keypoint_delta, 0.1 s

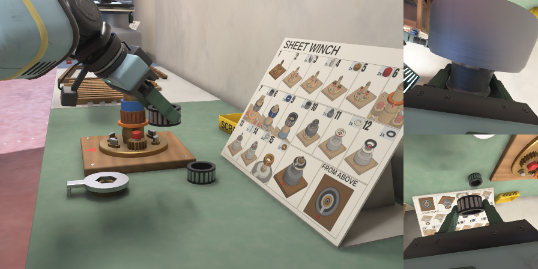R -64 157 691, 59 71 38, -54 0 84, 55. L -245 11 1212, 47 21 -86, 88 1 48, 81. Base. Camera 1110, 0 27 96, 100 -1 0

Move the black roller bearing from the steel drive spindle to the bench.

R503549486496500501511500488 L499498500491498495509498504 B500500500
